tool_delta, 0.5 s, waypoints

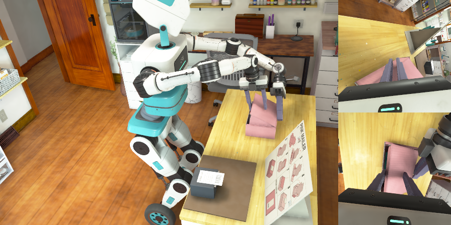R 345 957 1353, 18 98 -7, 92 -19 -33, 62. L 444 1001 1306, -15 63 -76, -35 -75 -56, 13. Base. Camera 1846, -6 57 82, 99 11 0

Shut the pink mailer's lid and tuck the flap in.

R499495508490500500515 L498500502500500500501 B500500500
